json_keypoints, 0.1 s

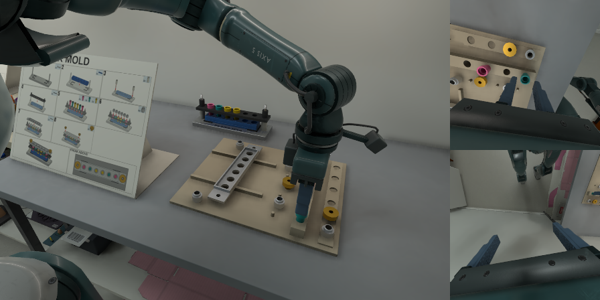R 317 -153 492, 0 0 -100, 0 100 0, 110. L 358 338 79, 0 0 -100, -33 -95 0, 34. Base. Camera 246 -42 425, -7 84 -54, 100 8 0
{"right": {"points": [316.9, -153.5, 612.3, 316.9, -218.4, 492.2, 316.9, -88.4, 492.4]}, "left": {"points": [357.8, 337.8, 198.9, 349.0, 311.9, 79.0, 366.8, 363.1, 78.8]}, "base": [0.0, 0.0, 0.000]}

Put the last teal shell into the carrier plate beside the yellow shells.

{"left": {"points": [357.9, 337.8, 184.2, 348.9, 311.6, 64.3, 366.8, 363.4, 64.1]}, "base": [-0.1, -0.2, 0.000]}
